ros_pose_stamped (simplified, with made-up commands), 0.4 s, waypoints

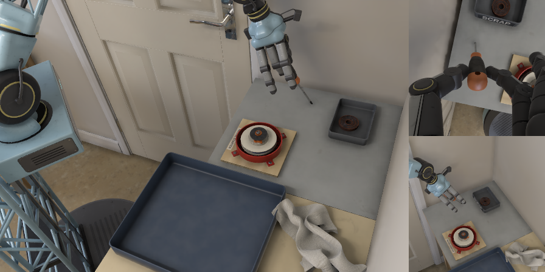R 799 -106 162, 30 -26 -92, -65 -76 1, 26, tips 0 -25 176, 30 95 177, 0 24 177, -30 94 177. Base. Camera 276 -908 936, 19 65 -74, 90 -42 -14
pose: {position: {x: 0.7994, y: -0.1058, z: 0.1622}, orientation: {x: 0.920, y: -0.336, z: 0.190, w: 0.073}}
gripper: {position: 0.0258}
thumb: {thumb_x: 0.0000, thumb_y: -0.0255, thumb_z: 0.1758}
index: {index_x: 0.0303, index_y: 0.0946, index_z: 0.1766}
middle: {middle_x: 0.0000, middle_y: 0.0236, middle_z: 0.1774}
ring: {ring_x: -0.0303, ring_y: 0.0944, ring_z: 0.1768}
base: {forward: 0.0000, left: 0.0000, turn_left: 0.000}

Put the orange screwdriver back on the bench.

pose: {position: {x: 0.7670, y: -0.0786, z: 0.1264}, orientation: {x: 0.931, y: -0.340, z: 0.126, w: 0.050}}
gripper: {position: 0.0116}
thumb: {thumb_x: 0.0000, thumb_y: -0.0187, thumb_z: 0.1737}
index: {index_x: 0.0303, index_y: 0.0949, index_z: 0.1759}
middle: {middle_x: 0.0000, middle_y: 0.0139, middle_z: 0.1746}
ring: {ring_x: -0.0303, ring_y: 0.0949, ring_z: 0.1760}
base: {forward: 0.0002, left: 0.0000, turn_left: 0.000}
